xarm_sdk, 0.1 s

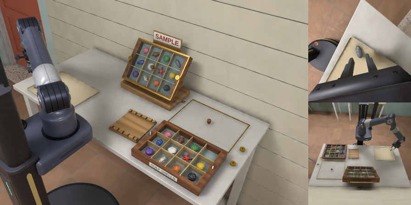R 298 554 870, 0 2 -100, 65 76 1, 36. Base. Camera -460 -880 1840, 64 47 -61, 61 -79 3
arm.set_servo_cartesian([297.8, 554.1, 869.8, 179.3, -0.5, 139.2])
arm.set_gripper_position(274)
base.move(0.0, 0.0, 0.0)

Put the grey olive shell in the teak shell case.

arm.set_servo_cartesian([297.5, 553.7, 863.1, 179.3, -0.4, 138.7])
arm.set_gripper_position(298)
base.move(0.1, 0.0, 0.0)
